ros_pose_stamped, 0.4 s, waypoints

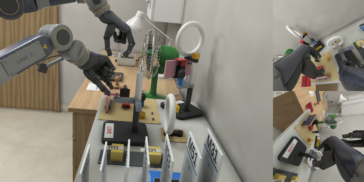R 523 66 170, 65 7 -76, -10 99 0, 23, tips 15 20 125, 15 73 126, 7 44 74, -10 40 66, -21 39 59. L 521 160 268, 0 0 -100, -90 -44 0, 39, tips 15 -20 124, 24 -75 125, 6 -74 125, -10 -40 66, -21 -39 59. Camera 733 -658 453, -15 92 -35, 98 20 9
right_pose: {position: {x: 0.5229, y: 0.0659, z: 0.1697}, orientation: {x: -0.049, y: 0.936, z: 0.019, w: 0.347}}
right_gripper: {position: 0.0234}
right_thumb: {thumb_x: 0.0149, thumb_y: 0.0200, thumb_z: 0.1247}
right_index: {index_x: 0.0147, index_y: 0.0732, index_z: 0.1257}
right_middle: {middle_x: 0.0066, middle_y: 0.0437, middle_z: 0.0741}
right_ring: {ring_x: -0.0098, ring_y: 0.0402, ring_z: 0.0658}
right_little: {little_x: -0.0215, little_y: 0.0391, little_z: 0.0594}
left_pose: {position: {x: 0.5208, y: 0.1601, z: 0.2680}, orientation: {x: -0.849, y: 0.529, z: 0.001, w: 0.000}}
left_gripper: {position: 0.0390}
left_thumb: {thumb_x: 0.0148, thumb_y: -0.0204, thumb_z: 0.1242}
left_index: {index_x: 0.0240, index_y: -0.0747, index_z: 0.1254}
left_middle: {middle_x: 0.0064, middle_y: -0.0741, middle_z: 0.1252}
left_ring: {ring_x: -0.0099, ring_y: -0.0400, ring_z: 0.0658}
left_little: {little_x: -0.0210, little_y: -0.0390, little_z: 0.0595}

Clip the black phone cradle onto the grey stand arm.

right_pose: {position: {x: 0.5201, y: 0.0439, z: 0.1924}, orientation: {x: 0.061, y: 0.965, z: -0.017, w: 0.254}}
right_thumb: {thumb_x: 0.0145, thumb_y: 0.0201, thumb_z: 0.1247}
right_index: {index_x: 0.0146, index_y: 0.0729, index_z: 0.1257}
right_middle: {middle_x: 0.0065, middle_y: 0.0438, middle_z: 0.0743}
right_ring: {ring_x: -0.0099, ring_y: 0.0406, ring_z: 0.0658}
right_little: {little_x: -0.0214, little_y: 0.0393, little_z: 0.0599}
left_pose: {position: {x: 0.4872, y: 0.2055, z: 0.2355}, orientation: {x: -0.918, y: 0.398, z: 0.004, w: 0.001}}
left_gripper: {position: 0.0304}
left_thumb: {thumb_x: 0.0148, thumb_y: -0.0214, thumb_z: 0.1243}
left_index: {index_x: 0.0240, index_y: -0.0711, index_z: 0.1253}
left_middle: {middle_x: 0.0064, middle_y: -0.0716, middle_z: 0.1252}
left_ring: {ring_x: -0.0099, ring_y: -0.0400, ring_z: 0.0668}
left_little: {little_x: -0.0210, little_y: -0.0390, little_z: 0.0605}
